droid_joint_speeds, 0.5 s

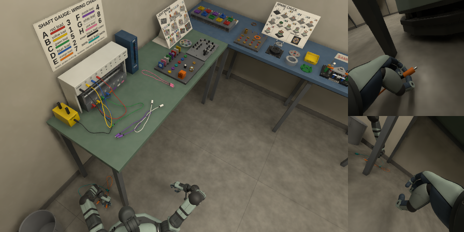R joints 154 33 -45 116 -65 -31 -63, 390 -304 301, 4 42 -91, 67 66 34, 13, tips 14 21 91, 14 58 92, 5 37 63, -8 34 55. L joints 87 28 27 61 13 -71 -114, 398 250 28, -56 6 -83, 11 99 0, 2, tips 15 -28 89, 16 -48 90, 6 -37 59, -8 -34 52. Torso joints 7. Base. Camera -254 -68 2106, 60 -15 -79, -14 -99 8

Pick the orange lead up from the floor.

[0.00, 0.00, 0.00, 0.00, 0.00, 0.00, 0.00, 0.83, 0.000, 0.000, 0.000, 0.000, 0.000, 0.000, 0.000, 0.000, 0.000, 0.000, 0.000, 0.000, 0.02, 0.01, 0.00, 0.03, 0.00, 0.01, 0.00, 1.00, 0.001, -0.003, -0.002, 0.001, 0.003, -0.002, 0.000, 0.000, -0.006, 0.000, -0.001, -0.005, 0.000, 0.000, 0.000, 0.000]
